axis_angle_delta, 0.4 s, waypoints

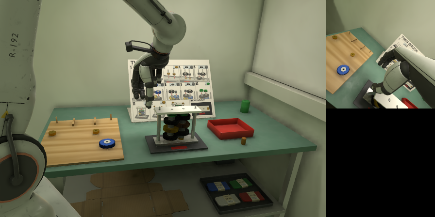R 569 217 177, 0 1 -100, 38 92 1, 76, tips 22 18 177, 34 115 178, 9 115 178, -14 57 93, -30 55 84. Base. Camera 8 -399 459, 69 63 -36, 69 -72 5

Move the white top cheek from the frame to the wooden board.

position: 6.6 -8.8 2.7; rotation: -0.07 0.02 -1.00 9.3; gripper: 7.5; thumb: 0.0 0.0 0.0; index: 0.0 0.0 0.0; middle: 0.0 0.0 0.0; ring: 0.0 0.0 -0.1; little: 0.0 0.0 0.0
base: 0.0 0.0 0.0
